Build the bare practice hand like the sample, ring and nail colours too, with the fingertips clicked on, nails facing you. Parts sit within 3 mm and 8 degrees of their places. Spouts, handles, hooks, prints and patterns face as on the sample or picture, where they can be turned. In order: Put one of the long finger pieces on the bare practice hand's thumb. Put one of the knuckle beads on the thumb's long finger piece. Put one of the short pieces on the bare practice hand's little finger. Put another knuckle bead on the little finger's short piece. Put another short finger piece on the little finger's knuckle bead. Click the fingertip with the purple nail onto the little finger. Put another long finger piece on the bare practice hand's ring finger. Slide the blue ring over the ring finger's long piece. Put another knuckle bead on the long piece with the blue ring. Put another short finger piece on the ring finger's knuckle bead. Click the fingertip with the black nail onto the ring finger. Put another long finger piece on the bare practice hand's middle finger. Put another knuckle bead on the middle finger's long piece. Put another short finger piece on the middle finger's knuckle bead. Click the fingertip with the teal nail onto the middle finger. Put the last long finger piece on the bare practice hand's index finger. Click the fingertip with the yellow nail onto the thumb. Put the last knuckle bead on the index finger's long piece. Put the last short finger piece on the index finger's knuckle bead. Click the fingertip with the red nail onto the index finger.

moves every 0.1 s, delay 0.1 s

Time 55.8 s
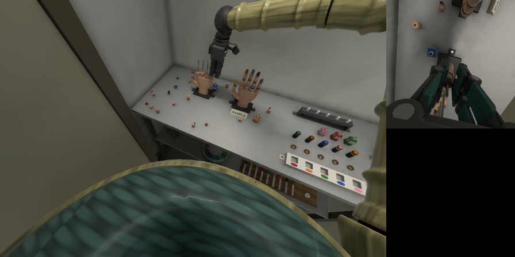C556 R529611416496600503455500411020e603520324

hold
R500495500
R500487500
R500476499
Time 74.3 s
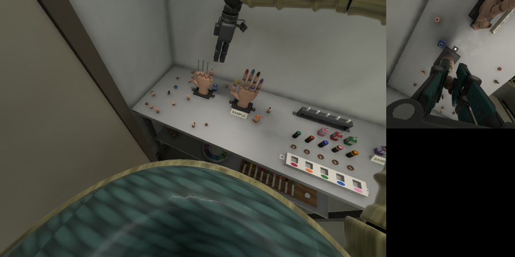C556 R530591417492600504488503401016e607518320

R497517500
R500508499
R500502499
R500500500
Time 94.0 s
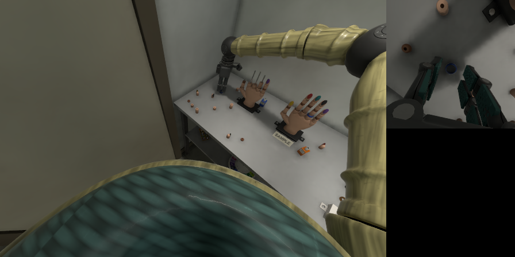C556 R544642424500600500474500403041e605541331

R507514497
R503510499
R500505500
R499502500
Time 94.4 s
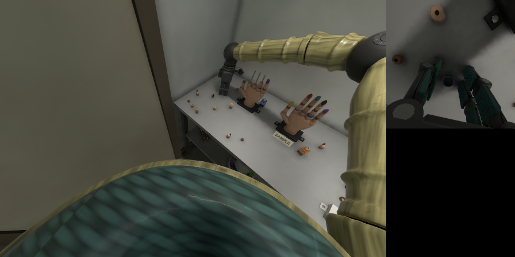C556 R547647423500600500474500403041e608545330

hold
hold
R500499500500500500460
hold
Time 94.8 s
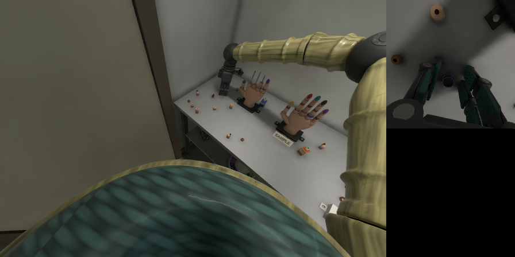C556 R547648423500600500474500403041e608545330

hold
hold
R499499499
R499492499
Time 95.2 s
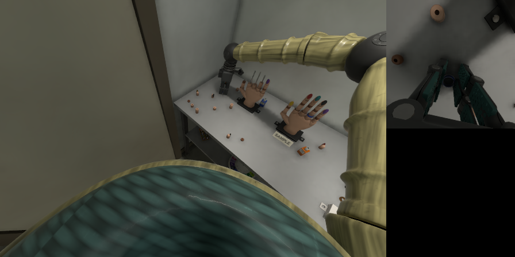C556 R547648423500600500474500403023e608545330

R500483500
R501470500500502500500
R501460498500505500500e503478492
R502452496500508500500e505475489
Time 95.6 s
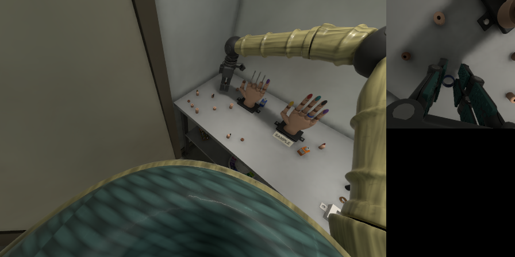C556 R547638423500600500472500404023e608540329

R505449494500510500500e506472487
R507448491499510500500e507469484
R509450488499510500500e507469483
R513451486500510500500e510470480
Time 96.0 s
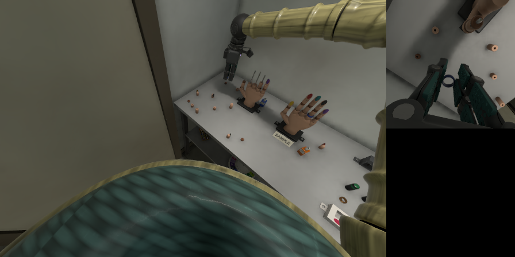C556 R550616420500600500459500409023e611528323

R516452484500510500500e514472477
R520456480499510500500e516473475
R524460477499510500500e519475472
R530467473499510500500e523478468
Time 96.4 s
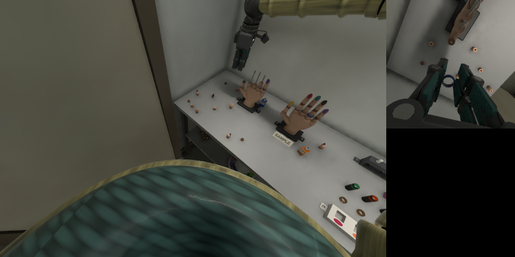C556 R558596412500600500445500416023e617515313

R534475469499510500500e526481466
R537486467499511500500e530487465
R539497468499510500500e530492465
R538508473499508500500e528499470
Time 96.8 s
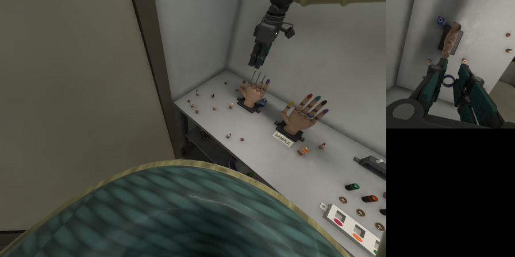C556 R573587399500600500432500426023e629506298

R534514480500507499500e523503477
R523515489500504499500
R511513495
R503508499
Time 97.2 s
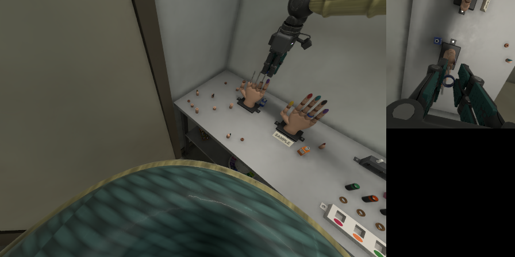C556 R585592392500600500427500432023e639507288

hold
hold
hold
R500504500
R501510499
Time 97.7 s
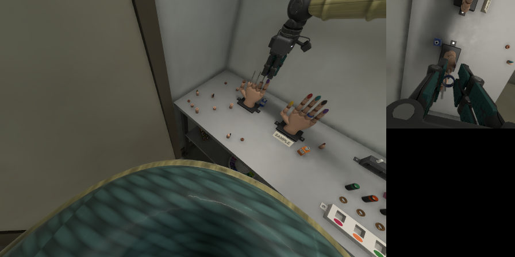C556 R585594391500600500427500432023e639507288

R500516500
R499518500
R499515500e503508504
R499510500
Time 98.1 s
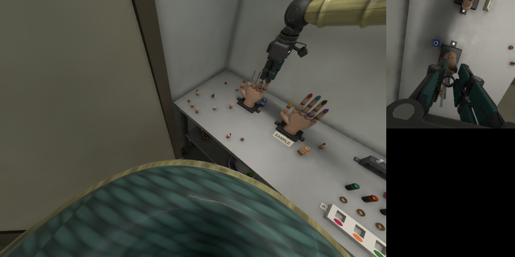C556 R586600391500600500427500432023e640509289

R500505500
R500501499
hold
hold
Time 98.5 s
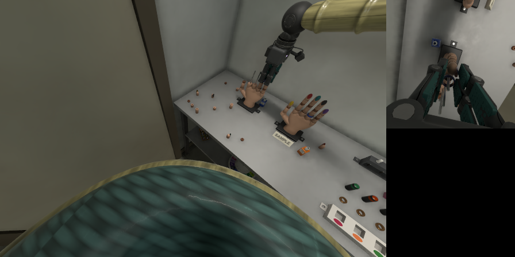C556 R586603391500600500427500432023e640511290

R500502500
R500504500
R500504500
R500503500
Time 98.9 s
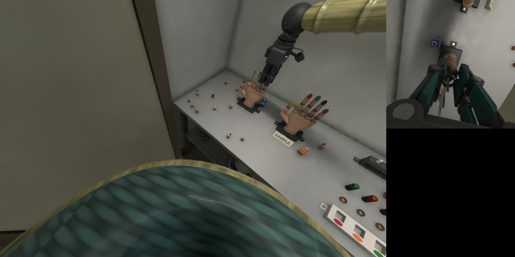C556 R586604391500600500427500432023e641511290

R499504500
R499505500
hold
R500502500
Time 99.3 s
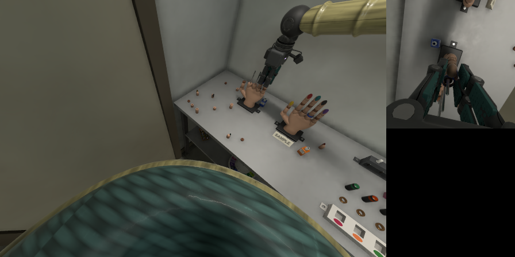C556 R586605391500600500427500432023e641512290

hold
R500502500499501500500
hold
hold
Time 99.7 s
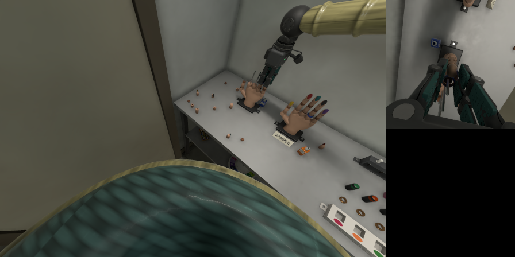C556 R586605391500600500427500432023e640512291

R501502499
hold
R500502500
R498502502
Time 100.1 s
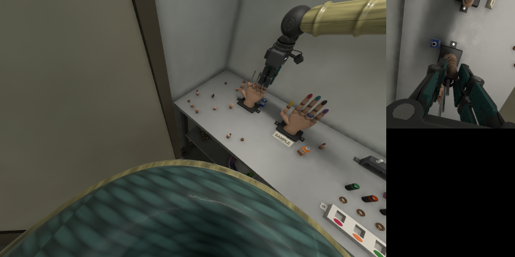C556 R586605391500600500426500432023e641512290

R499502501
hold
hold
R500499499
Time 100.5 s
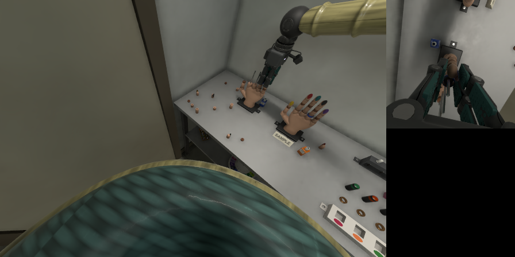C556 R586606391500600500426500432023e640512291

hold
hold
hold
R500508500
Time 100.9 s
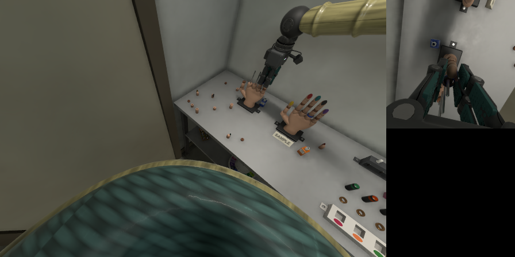C556 R586606391500600500426500432023e640512291

R499516500e503509504
R499517500
R500513500
R500507500
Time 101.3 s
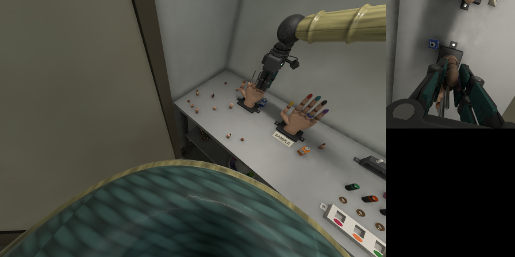C556 R585611391500600500426500432023e641514292

hold
hold
hold
R499499500500500500515
hold
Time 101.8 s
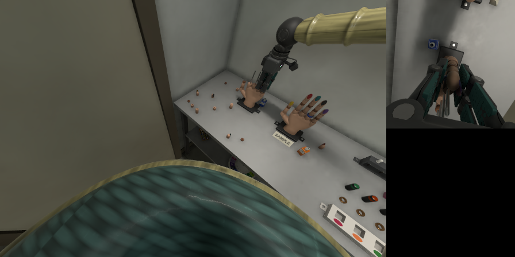C556 R586613391500600500426500432023e641515293

hold
hold
R500495500
R500487500
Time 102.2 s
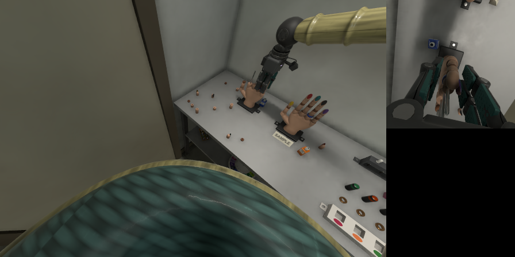C556 R586613391500600500426500432038e641515293

R500477500
R500468499e499489491
R499464500e499489491
R499463501e497487493
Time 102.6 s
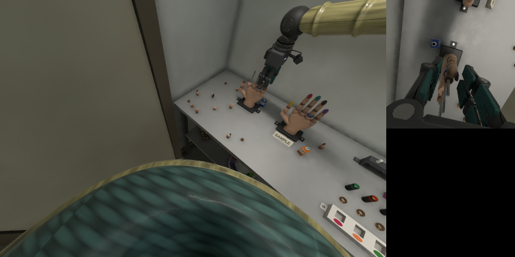C556 R586603391500600500426500432038e640511290

R492467511e490489503
R481475526
R474485538500500500496
R470495544e466505537
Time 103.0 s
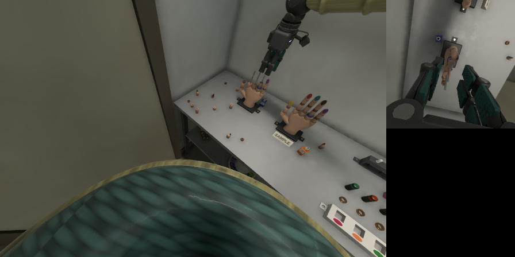C556 R582589397500600500426500432038e635507292

R471505544e466513540
R472514544e466518540
R473522543e467522539
R474527541e467525537
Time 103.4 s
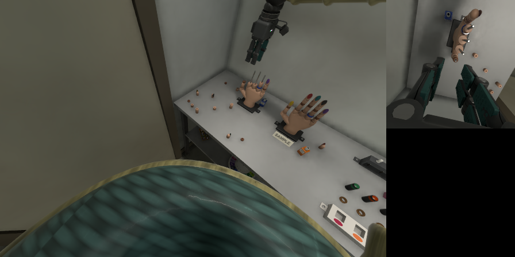C556 R570590415500600499426499432034e620511309

R475532538e468527534
R476535536e469530532
R478538534e470533530
R481540533
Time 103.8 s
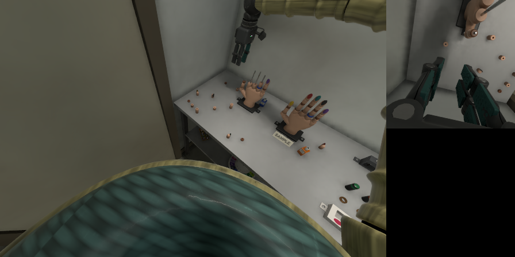C556 R559603432500600499426499432034e606523324

R482543531
R483544529
R486544526
R489542522e476539517
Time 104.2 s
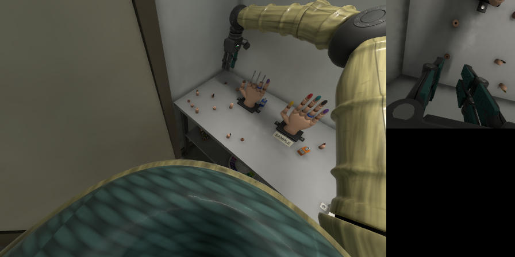C556 R550620445500600499426499432034e591539335

R492536516
R496527509
R499516503
hold
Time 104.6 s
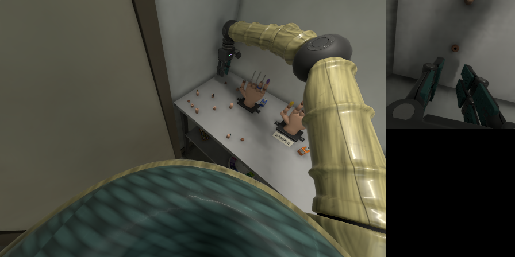C556 R547636452500600499426499432034e582553341

hold
hold
R503505496
R507511492
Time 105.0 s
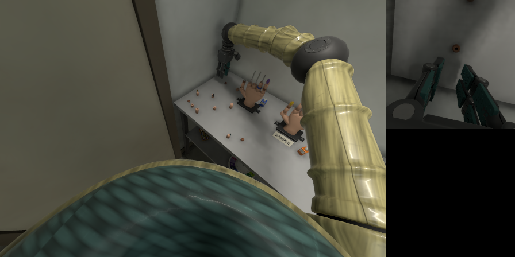C556 R547637453500600500426500432034e582553341

R510517489
R510519489
R506517492
R503513496
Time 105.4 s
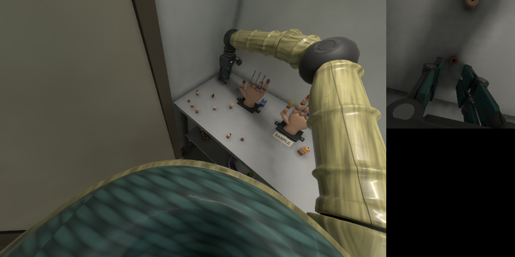C556 R550644449500600500426500432034e588553339

R501508499
hold
hold
hold
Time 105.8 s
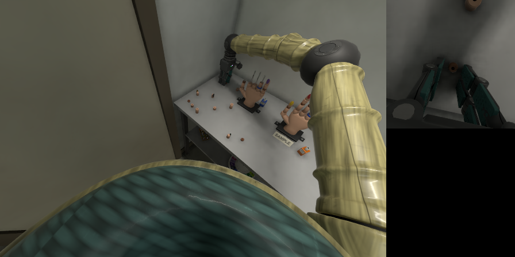C556 R551648448500600500426500432034e589554339

R500499500500500500466
hold
hold
hold
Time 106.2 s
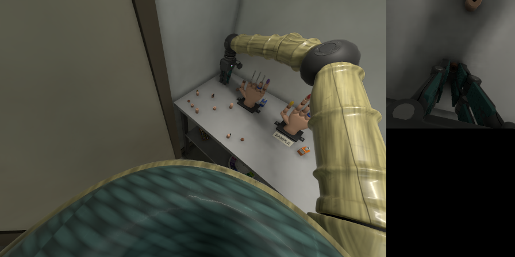C556 R551647448500600500426500432015e589554339

hold
hold
R500496500
R500488500e503497499
R501477498
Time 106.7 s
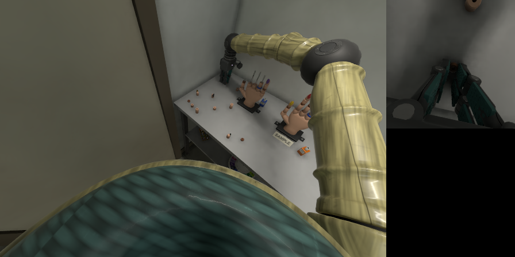C556 R551646448500600500426500432015e589554339

R504466495
R508456491
R512452487e518468486
R513452482e522467483
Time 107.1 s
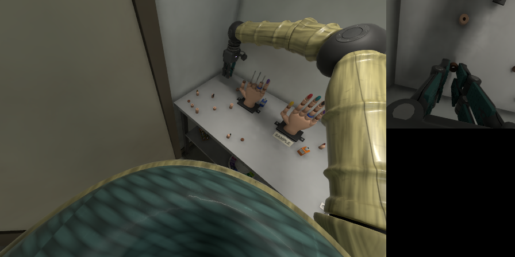C556 R554631445500600501426501432015e593545336

R513453479e522466481
R514454476e523466478
R515457473e525468476
R517459470e526469474
